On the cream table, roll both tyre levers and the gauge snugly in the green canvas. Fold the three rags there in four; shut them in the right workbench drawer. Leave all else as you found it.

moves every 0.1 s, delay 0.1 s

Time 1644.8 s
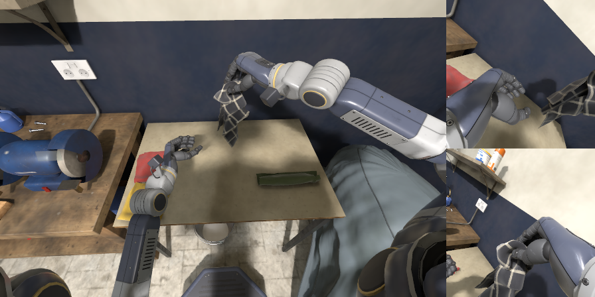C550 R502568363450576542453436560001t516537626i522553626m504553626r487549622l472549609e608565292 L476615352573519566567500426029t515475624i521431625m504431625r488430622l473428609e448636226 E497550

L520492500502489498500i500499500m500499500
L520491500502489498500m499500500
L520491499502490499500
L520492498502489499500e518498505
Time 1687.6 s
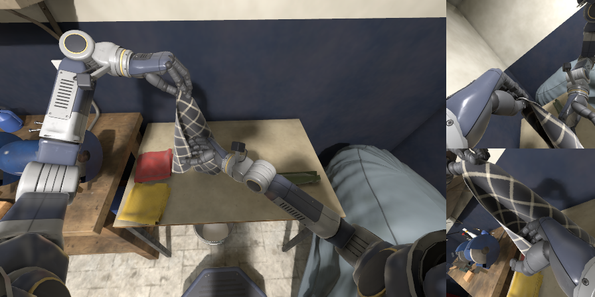C550 R468610338402521495495500600044t515517624i521576625m504576625r488577622l472579610e581624272 L473568353562579498422562503000t514460625i522449626m502452626r488453622l473451610e403589299 E497550

hold
hold
R498503498500498500500
R496506497500497500500
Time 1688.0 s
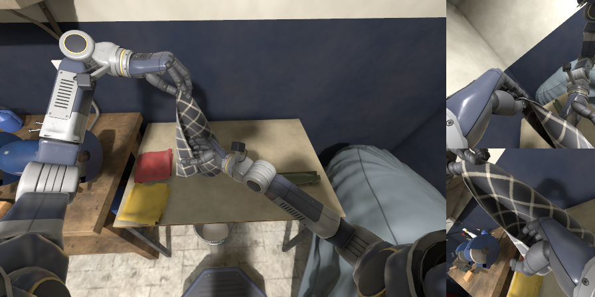C550 R468611337402521493493500600044t515517624i521576625m504576625r488577622l472579610e582624273 L473568353562579498422562503000t514460625i522449626m502452626r488453622l473451610e403590299 E497550

R495507496500497500500
R494507496500497500500
R497511497500497501500
R500515498500497501500
